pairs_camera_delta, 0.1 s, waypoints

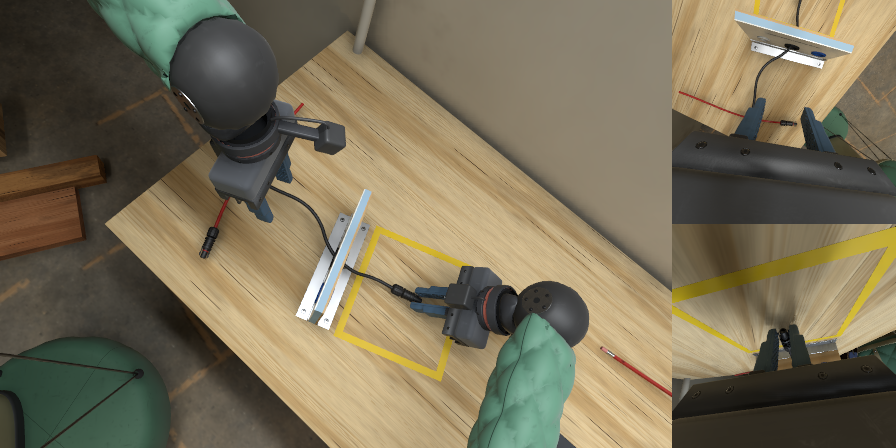R 142 126 714, -64 4 77, -37 86 -36, 16. L -79 -38 550, 6 41 91, -37 86 -36, 50. Camera 717, 13 -34 -93

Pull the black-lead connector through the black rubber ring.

R: position x=+4 y=+5 z=+7 grip=+24 | L: position x=+0 y=+0 z=+0 rotation rx=-0.5 ry=+0.2 rz=-0.1
